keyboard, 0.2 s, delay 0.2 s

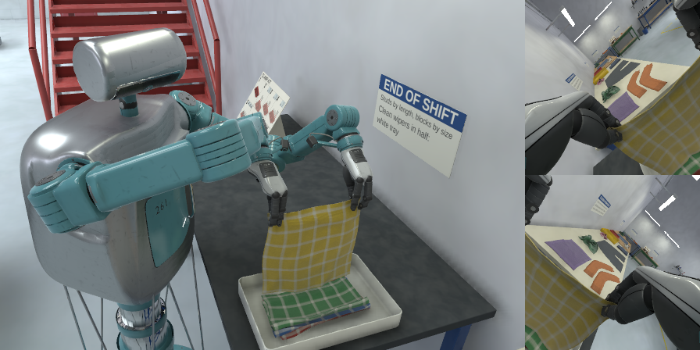R 42 554 776, 6 98 -17, 33 -18 -93, 0, tips 16 39 125, 22 50 126, 3 47 125. L 242 554 848, 6 98 -17, -34 18 92, 0, tips 14 -41 124, 23 -48 125, 4 -47 126. Base. Camera 834, 1 49 87, 100 -2 0

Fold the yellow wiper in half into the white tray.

R> d1 f2 s1 L> f3
